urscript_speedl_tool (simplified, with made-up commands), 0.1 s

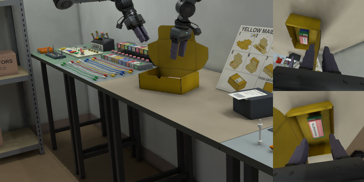R 156 344 1770, -19 97 15, -63 0 -78, 53. L 18 297 1994, 43 83 -35, 63 0 78, 23. Base. Camera 1327, -2 27 96, 100 7 0

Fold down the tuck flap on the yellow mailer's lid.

right: speedl(in_tool([0.097, -0.026, -0.208, 0.02, -1.30, -0.01]), a=5)
right: rq_move(116)
left: speedl(in_tool([0.000, 0.000, 0.000, 0.00, 0.00, 0.00]), a=5)
left: rq_move(193)
set_base([0.000, 0.000, 0.00])
